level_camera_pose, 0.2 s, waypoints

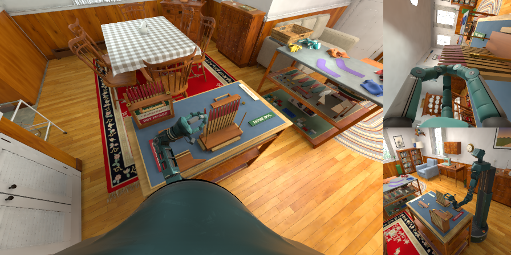R 61 493 423, 86 -5 51, -15 93 35, 7, tips 0 -9 150, 6 4 151, -16 9 152. Base. Camera 1583, 0 81 59, 100 0 0
R515623356586495551485593535007t500500500i500500500m500500500 B500500500

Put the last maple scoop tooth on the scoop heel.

R516625356586496551484593534000t500502498i490495494m512494494
